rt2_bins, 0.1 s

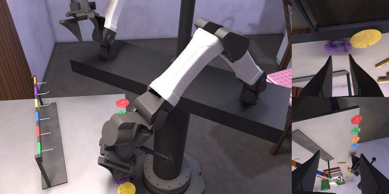R 200 -264 1018, 38 36 -85, -35 91 23, 75. L 520 41 823, 33 -47 -82, 84 54 2, 32. Camera 859 308 1480, -67 -35 -66, -47 88 1

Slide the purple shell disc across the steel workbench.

0 128 128 128 128 128 128 0 128 128 128 128 127 127 147
